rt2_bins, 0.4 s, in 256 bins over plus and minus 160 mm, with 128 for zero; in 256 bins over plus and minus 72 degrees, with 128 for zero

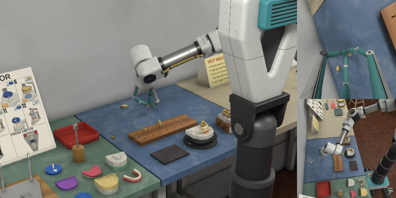R 695 -138 37, 36 -37 -86, -49 71 -51, 2, tips 0 -1 197, 9 3 199, -11 3 198. Base. Camera -753 878 869, 74 -52 -42, -58 -82 -1

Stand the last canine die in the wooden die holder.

0 77 119 133 177 157 125 255 128 128 128 128 128 128 128 128 128 128 128 128
